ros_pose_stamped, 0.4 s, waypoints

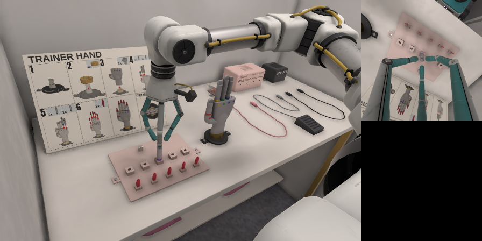R 520 -79 97, 0 0 -100, 2 100 0, 23, tips 0 -18 199, 16 9 199, -15 9 199. Camera 68 182 525, 67 -48 -56, -54 -84 8
pose: {position: {x: 0.5203, y: -0.0790, z: 0.0971}, orientation: {x: -0.012, y: -1.000, z: 0.001, w: 0.001}}
gripper: {position: 0.0233}
thumb: {thumb_x: 0.0000, thumb_y: -0.0181, thumb_z: 0.1991}
index: {index_x: 0.0155, index_y: 0.0092, index_z: 0.1994}
middle: {middle_x: -0.0153, middle_y: 0.0094, middle_z: 0.1993}

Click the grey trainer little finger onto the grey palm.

pose: {position: {x: 0.5202, y: -0.0791, z: 0.0699}, orientation: {x: -0.012, y: -1.000, z: 0.000, w: -0.001}}
gripper: {position: 0.0227}
thumb: {thumb_x: 0.0000, thumb_y: -0.0173, thumb_z: 0.1990}
index: {index_x: 0.0155, index_y: 0.0094, index_z: 0.1993}
middle: {middle_x: -0.0156, middle_y: 0.0096, middle_z: 0.1994}
